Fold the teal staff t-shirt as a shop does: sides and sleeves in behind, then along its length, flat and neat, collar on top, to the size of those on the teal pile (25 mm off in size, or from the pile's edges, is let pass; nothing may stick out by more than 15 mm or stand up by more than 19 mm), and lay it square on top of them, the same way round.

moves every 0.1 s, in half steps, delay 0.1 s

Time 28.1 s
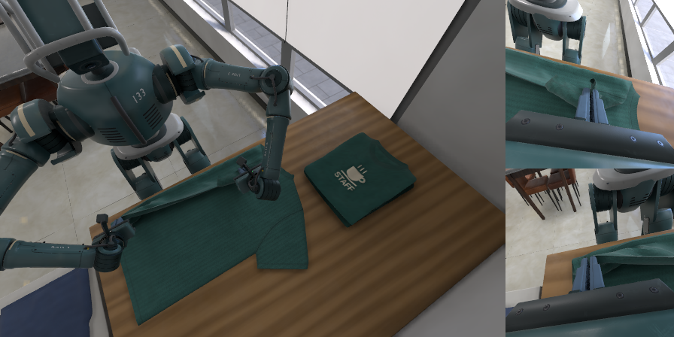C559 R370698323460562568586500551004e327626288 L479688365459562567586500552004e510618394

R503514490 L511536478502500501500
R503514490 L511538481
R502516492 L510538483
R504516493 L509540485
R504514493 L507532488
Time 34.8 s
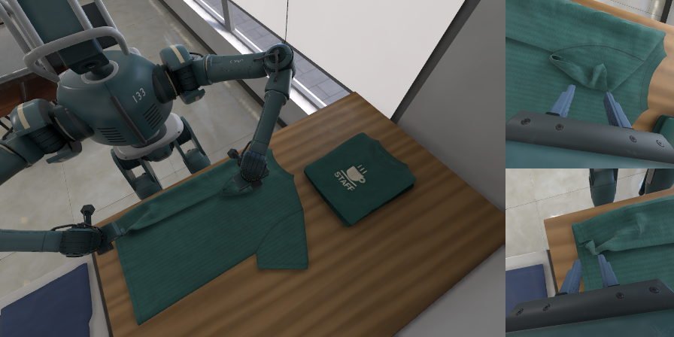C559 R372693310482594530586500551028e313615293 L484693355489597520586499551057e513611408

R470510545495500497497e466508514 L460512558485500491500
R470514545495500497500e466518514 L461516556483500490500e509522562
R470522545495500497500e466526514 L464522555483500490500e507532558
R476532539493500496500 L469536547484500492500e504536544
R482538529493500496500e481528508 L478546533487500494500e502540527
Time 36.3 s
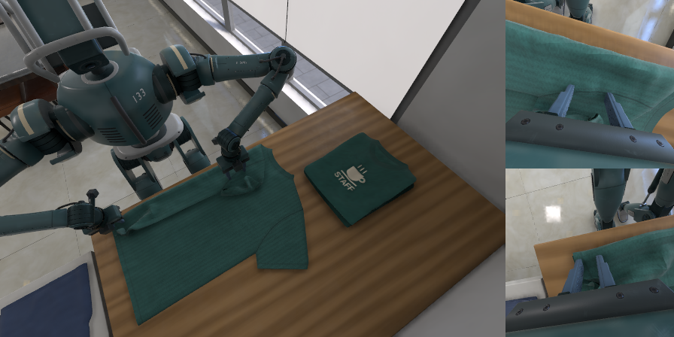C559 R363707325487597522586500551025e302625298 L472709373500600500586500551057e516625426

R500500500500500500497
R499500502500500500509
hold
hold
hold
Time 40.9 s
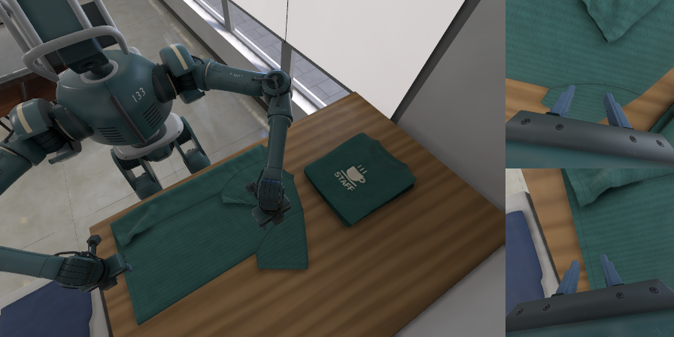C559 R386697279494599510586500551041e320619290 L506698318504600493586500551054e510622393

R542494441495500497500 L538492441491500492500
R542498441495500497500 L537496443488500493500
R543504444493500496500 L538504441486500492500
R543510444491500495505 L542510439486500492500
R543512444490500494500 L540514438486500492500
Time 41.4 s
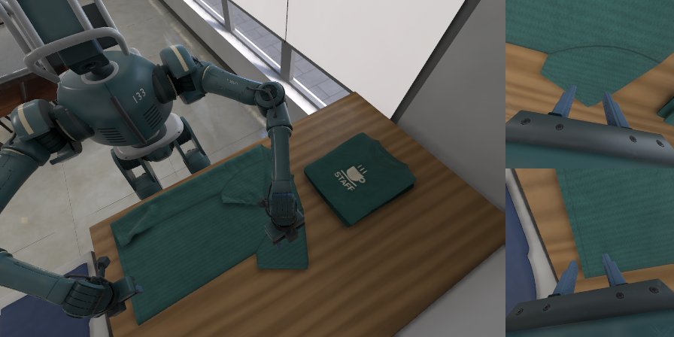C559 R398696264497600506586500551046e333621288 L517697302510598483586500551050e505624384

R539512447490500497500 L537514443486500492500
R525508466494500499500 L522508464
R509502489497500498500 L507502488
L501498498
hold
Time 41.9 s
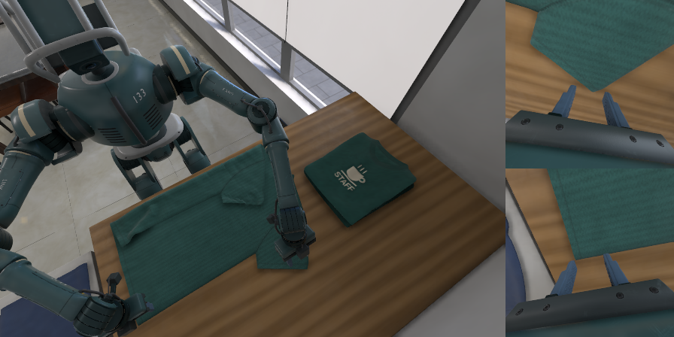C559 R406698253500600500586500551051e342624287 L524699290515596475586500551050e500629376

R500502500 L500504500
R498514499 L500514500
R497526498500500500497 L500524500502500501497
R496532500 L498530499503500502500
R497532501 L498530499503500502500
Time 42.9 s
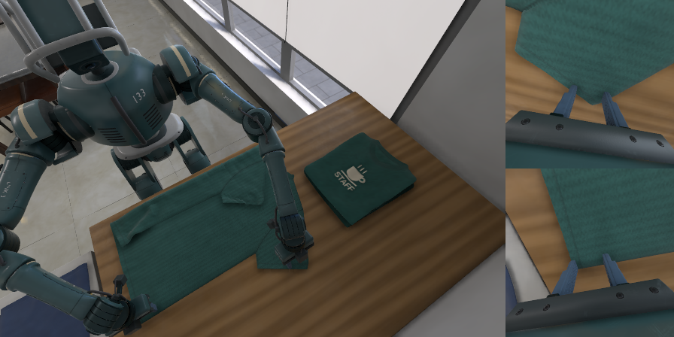C559 R405708253500600499586500551048e343629287 L524709290514596477586500551047e496636372

hold
hold
R500504500 L501504498
R500506500 L501506498
R500508500 L501508498
R500506500 L501506498500498500497
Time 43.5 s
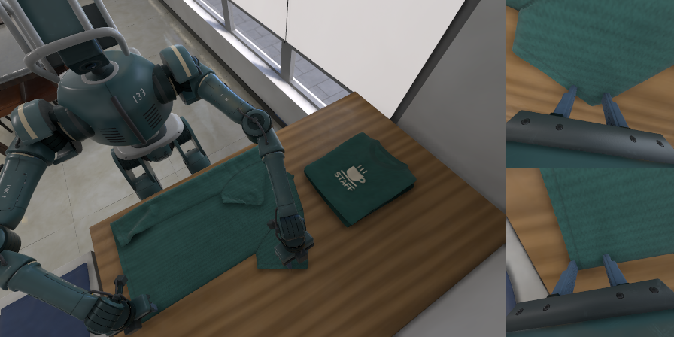C559 R405709253500600499586500551048e343629287 L524710290514596477586500551047e495636372

R502506501502500501497 L501506498502498501496
R502506501 L500508500502500501500
R500508500 L500508500500502500503
R500508500
hold
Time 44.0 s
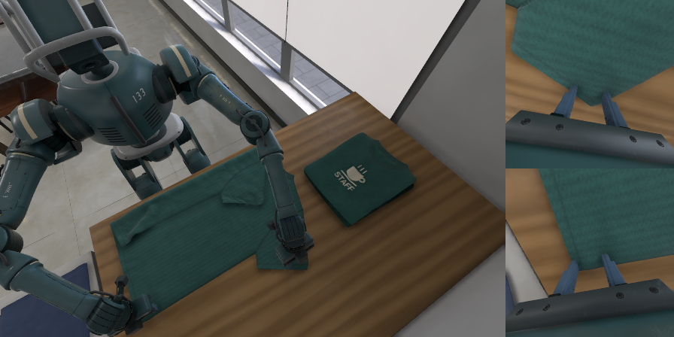C559 R405710253500600500586500551045e343630287 L524710290514596477586500551046e494637371

hold
hold
L502510501
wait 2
R502508501500500500496 L502508501500500500494
R503508502 L500508500
R505508503501500498490 L500510500501500503490
R505508503 L498510499501500503500
R505508503500500500495 L498510499500500500493
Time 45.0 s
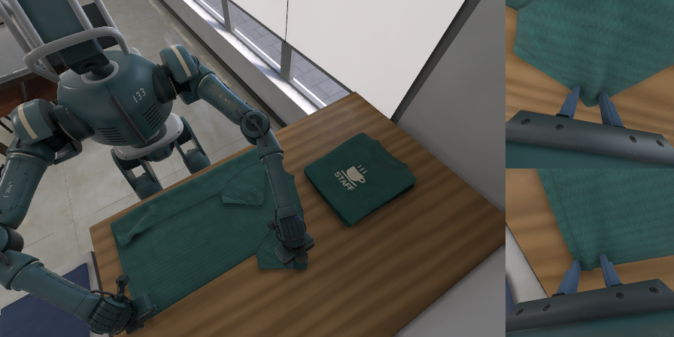C559 R406710253500600500586500551034e344630287 L524710290514596477586500551036e494637371

R507508504 L498508499500500500500
R507508504500498500494 L498510499502500501494
R505508503
R505508503503500499494 L496508500499500502494
R507508504 L496510500499500502500
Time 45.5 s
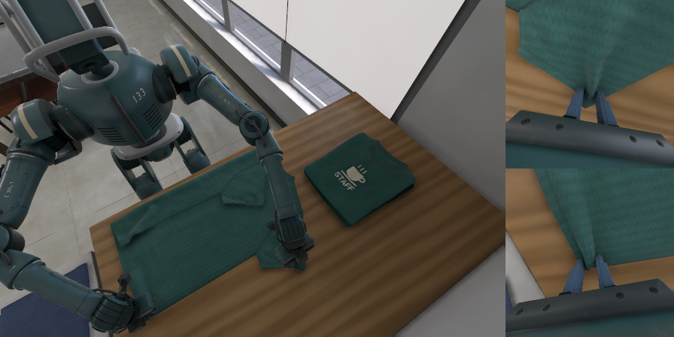C559 R407710254500600499586500552023e344630287 L524710289514596478586499551023e494637370

R505508503500500500494 L500510500502500501494
R505508503
R505508503500500500496 L497510501500500500496
R507508504
R506508506 L498510499502500501495
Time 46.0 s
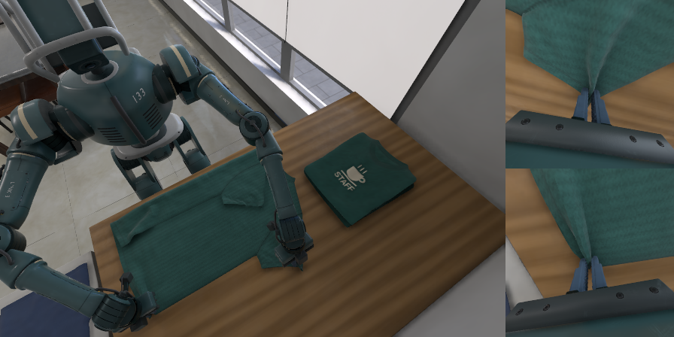C559 R408710255500600499586500552008e345630287 L524710289514596477586500552007e494637370

R506508506502500501495
hold
R503508502
R502508501501500498500
hold
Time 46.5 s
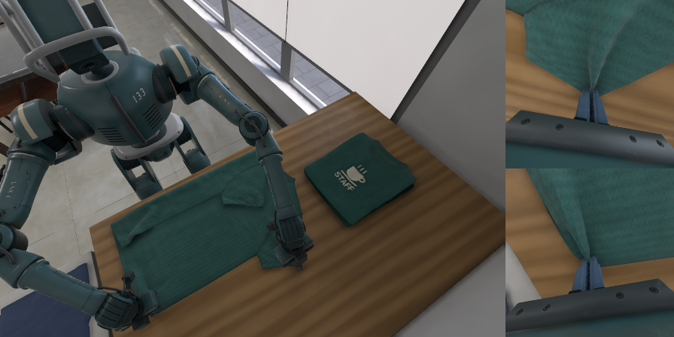C559 R409710255499600500586501551004e346630287 L523710289514597478586500552004e494637370

hold
hold
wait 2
R501498503497500498500 L496488507497502498500
R498486503493500496500 L492468514495502497500
R497478505491500495500 L491454518492502498500
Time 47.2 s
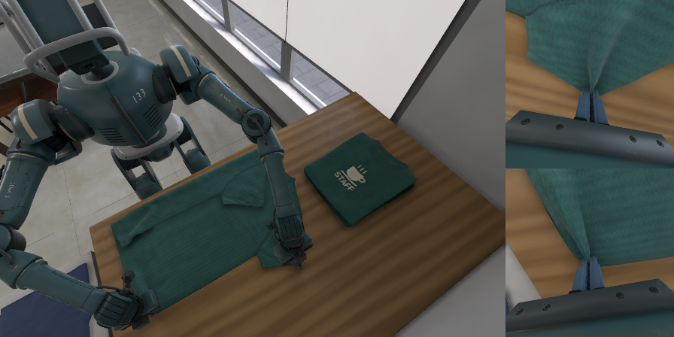C559 R409710256501600498586500551004e345630287 L523708290515596476586500551004e495636372

R497478505490500494500 L490452520493500496500
R497484505490500494500 L490454520493500496500
R497484505491500495500 L490454520493500496500
R496482507491500495500 L490454520495500497500
R496482507491500492500 L490454520495500497500
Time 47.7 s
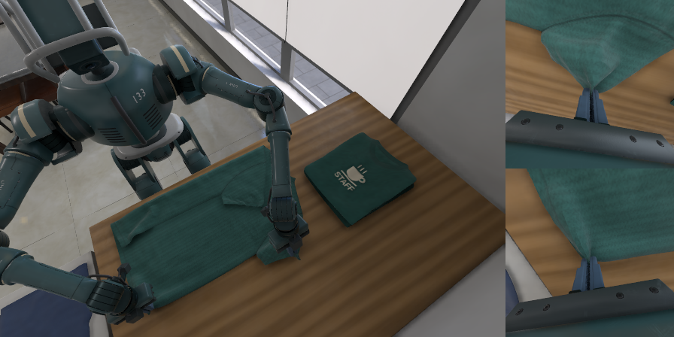C559 R408704257506599489586500551004e339626287 L520696295518594470586500551004e505626383

R496486507491500492500 L488458523495500497500
R495488509491500495500 L486462527495500497500
R495486509491500495500 L485464528495500497500
R495486509490500494500 L484464530493500496500
R493488508490500494500 L482464529493500496500
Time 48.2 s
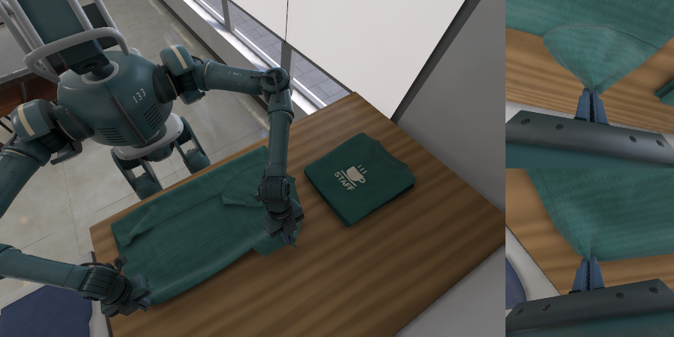C559 R407700259512597480586500551004e332623288 L517685302521591465586500551004e510619393

R495488509490500494500 L482464529495500497500
R494488510491500495500 L483468532497502498500
R494490510491500495500 L482472534497502498500e508480537
R494492510490500494500 L480476537497500498500
R493492512490500494500 L477480538497500498500
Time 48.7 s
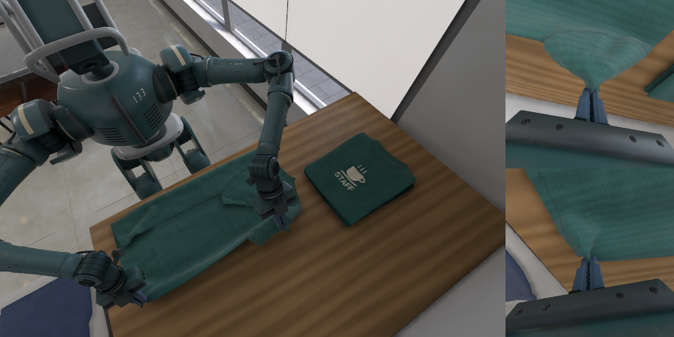C559 R405697262517594471586500551004e326621289 L512676311523589460586500550004e513614404

R493492512490500494500 L476480539497500498500
R493492512490500494500e481494505 L479480539497500498500
R492494514490500494500e481496505 L478484540
R492496514490500494500e481498505 L478492540498500499500
R492500514491500495500 L477500542
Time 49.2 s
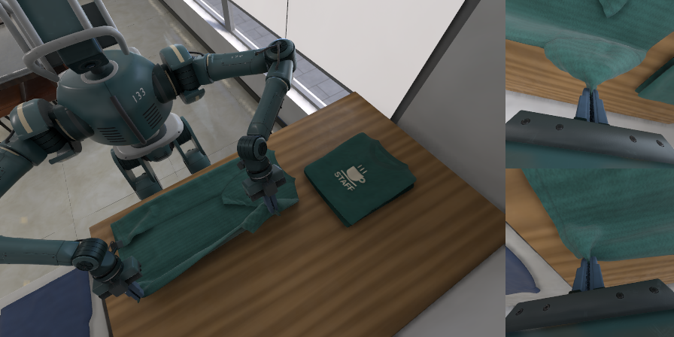C559 R403695265523590462586500551004e321620290 L505671321525587457586500551004e514611414

R493502512491500495500 L476508544502500501500
R492504514491500495500 L474510543
R492506514491500495500 L475512541
R492506514491500495500 L476516539504500500500
R493506512491500495500 L476522539
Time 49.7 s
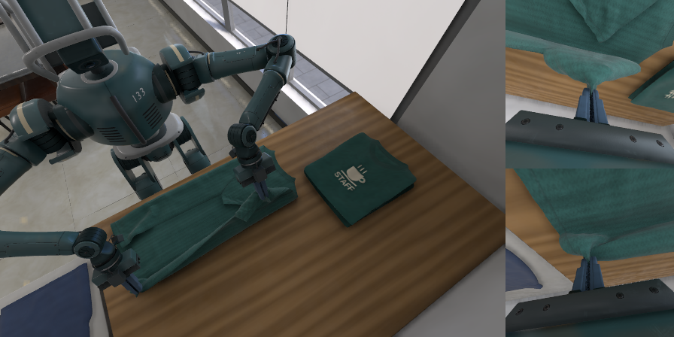C559 R401696268527585454586500551004e317622291 L498673333524587458586500551004e515613423

R491508511493500496500 L477528538503500502500
R491510511493500496500 L478532536505500503500
R494510510493500496500 L481532535505500503500
R494510510493500496500 L480532533505500503500
R494508510493500496500 L481536531
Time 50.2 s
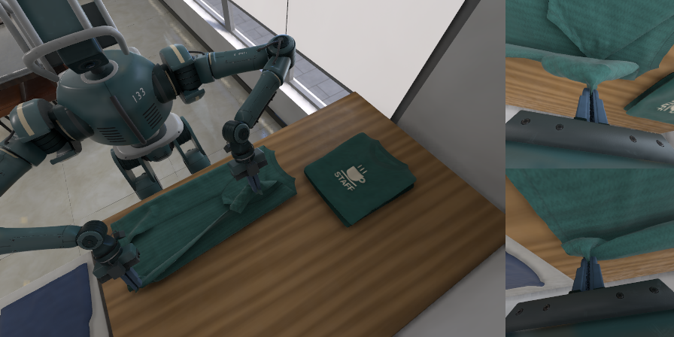C559 R399698271530580449586500551004e314625292 L493681343523589461586500551004e516616428

R494510510495500497500 L483538527502500501500
R495512509495500497500 L485540526
R495512509495498497500 L486540524502500501500e501508505
R495514509495498497500 L486542524
R496512507495500497500 L487542522
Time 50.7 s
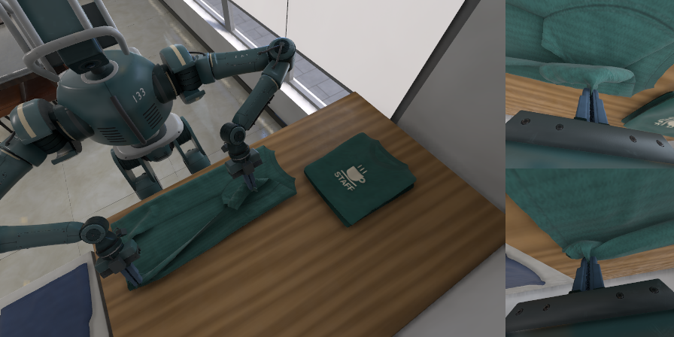C559 R398701274533576445586500552004e312628293 L488692350522590463586500551004e516620430

R496512507 L487544522
R496512507497500498500 L489542519
L493526512
hold
R500500500 L500500500
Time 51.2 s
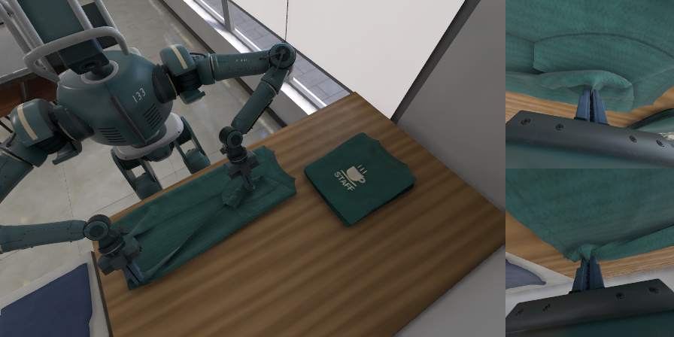C559 R397704275534574442586500551004e311631293 L485701355522590463586500551004e516624430

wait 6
R495498504502500501500 L507500497
R491494511 L511502493
R490494513503500502500 L512504491
R491498511505500503500 L510506492
R491502511505500503500 L509508494
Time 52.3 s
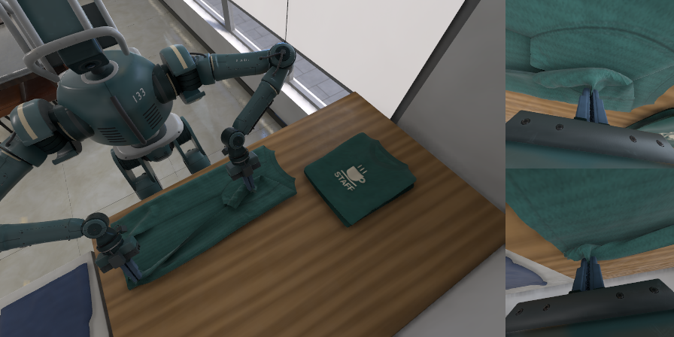C559 R395703277534575443586500551004e310630294 L487702353522590463586500551004e516624430

R491502511505500503500 L509508494
hold
R499500502
L500500500
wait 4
R498498499500500500517 L500500500500498500516
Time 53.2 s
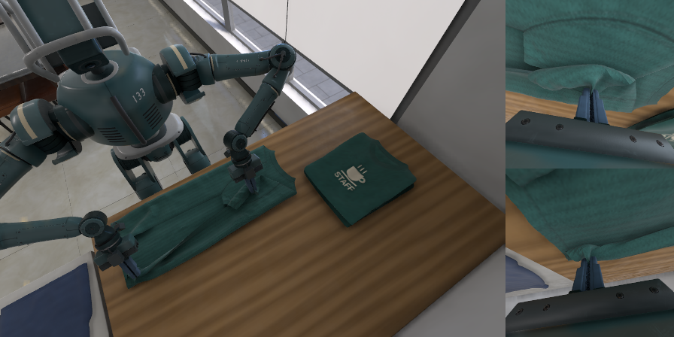C559 R394703279532578446586500551004e309630294 L489703352522590463586500551004e516625429

R497496498 L499498502
Re496492500
R497498501501500498525 L500500500500500500529e502494501
R493500503 L501500503
R490498501 L498498503
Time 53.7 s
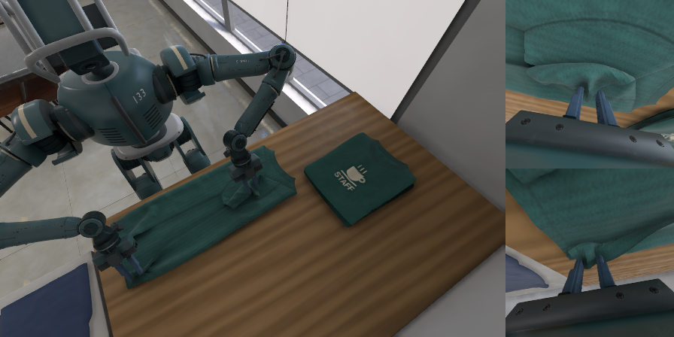C559 R393703279532578446586500551029e308629294 L489703352522590463586500552028e516625429

R492500502
R496498500500500500508 L499498502502500501514
R492492505504500505500 L496490507
R488482509511500509500 L492480509503500502506
R489468510519500511500 L494468506510500506500
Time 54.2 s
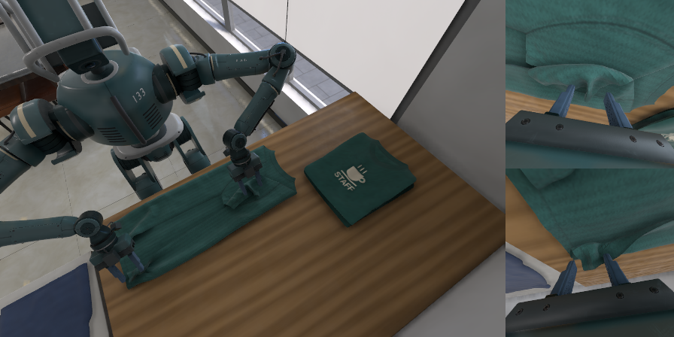C559 R391702280532579447586500551051e306628295 L488702353522591464586500552056e516624430

R496460502524500514500 L497460498517500510500
R507460488527500517500 L506460478522500513500
R519468476529500518500 L516468458527500514500
R529480464531502519500 L522482443528502515500
R530492458531502519500 L524496437527502517500
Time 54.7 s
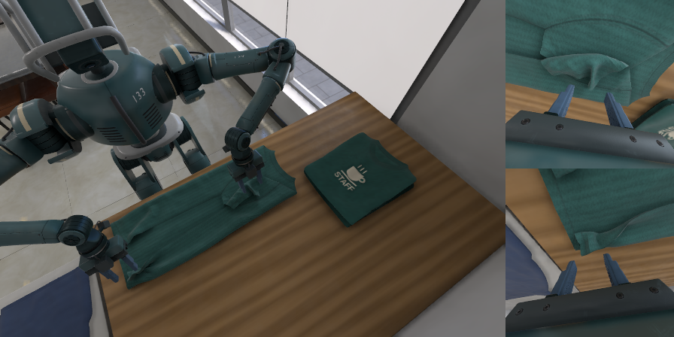C559 R391692278520592466586500551051e309619295 L489692350513597480585500552057e516618424

R528504461531500519500 L521508445525500517500
R524510468527500517500 L517514456522500513500
R515508483517500510500 L510510476512500507500
hold
R500498500 L500500500500498500500
